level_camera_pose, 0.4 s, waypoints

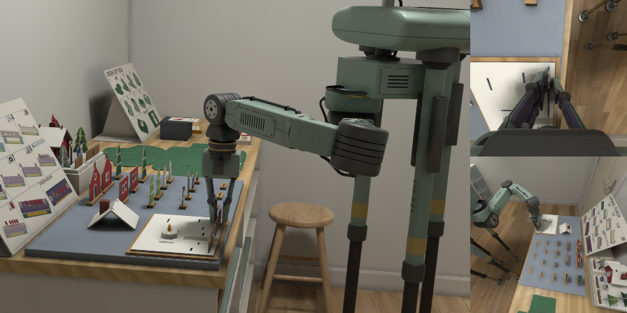R -15 465 1449, 0 100 0, 100 0 -9, 14. Base. Camera 516, 1 22 98, 100 -5 0
R496616612500600500600500491014 B500500500

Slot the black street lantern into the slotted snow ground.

R496608614501600500600499491020
